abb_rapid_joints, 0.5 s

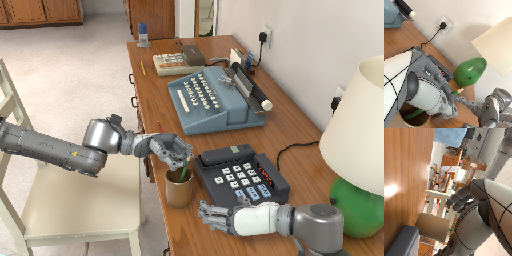R joints 67 47 -86 90 -5 38 -2, 631 44 81, 47 80 -37, -83 54 10, 91, tips 10 -3 134, 25 105 135, 7 104 136, -11 105 132. L joints 67 74 -93 105 36 26 127, 647 161 152, -23 -95 -21, -97 22 9, 0, tips 18 -44 122, 20 -59 123, 7 -49 68, -11 -47 60. Torso joints 572. Camera 111 -174 713, 70 42 -58, 52 -85 2
T_ROB_R: MoveAbsJ [66.7,47.2,-86.2,90.1,-4.7,37.7,-1.9], vmax, fine, tool0;
T_ROB_R: g_MoveTo 90.8;
T_ROB_R: Set_thumb [9.9,-2.5,133.6];
T_ROB_R: Set_index [24.8,104.8,135.4];
T_ROB_R: Set_middle [6.5,104.1,135.6];
T_ROB_R: Set_ring [-11.3,104.7,131.6];
T_ROB_L: MoveAbsJ [67.4,73.9,-93.1,105.0,35.7,25.9,127.0], vmax, fine, tool0;
T_ROB_L: g_MoveTo 0.0;
T_ROB_L: Set_thumb [18.5,-43.6,122.3];
T_ROB_L: Set_index [19.5,-59.3,123.1];
T_ROB_L: Set_middle [7.4,-48.8,67.6];
T_ROB_L: Set_ring [-11.1,-46.7,60.4];
Set_torso [572.3];

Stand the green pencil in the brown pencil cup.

T_ROB_R: MoveAbsJ [66.7,47.2,-86.2,90.0,-4.6,37.8,-1.9], vmax, fine, tool0;
T_ROB_R: g_MoveTo 90.5;
T_ROB_R: Set_thumb [9.8,-2.7,133.6];
T_ROB_R: Set_index [24.7,104.5,135.4];
T_ROB_R: Set_middle [6.5,104.3,135.6];
T_ROB_R: Set_ring [-11.3,104.9,131.6];
T_ROB_L: MoveAbsJ [66.2,73.1,-93.0,103.9,35.7,26.5,125.9], vmax, fine, tool0;
T_ROB_L: Set_thumb [18.5,-50.2,118.9];
T_ROB_L: Set_index [20.6,-52.5,119.8];
T_ROB_L: Set_ring [-11.0,-46.8,60.3];
